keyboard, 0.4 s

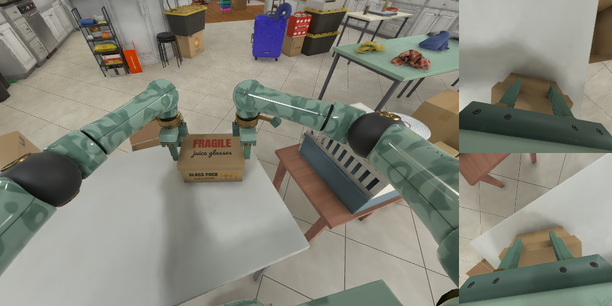R 58 447 431, 5 100 3, 3 3 -100, 55. L -180 446 423, -3 100 1, -3 -1 100, 55. Base. Head -12 47. Camera 1343, 0 74 68, 100 0 0

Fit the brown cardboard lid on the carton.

R> d1 f5 x1 L> a1 f5
